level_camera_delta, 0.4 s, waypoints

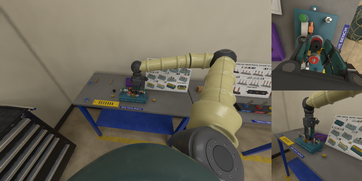R 10 596 595, 0 100 0, -27 0 -96, 36. Base. Head -35 45. Camera 702, 0 71 71, 100 0 0

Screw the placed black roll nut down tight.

R500500500499403500500 B500500500 E501500
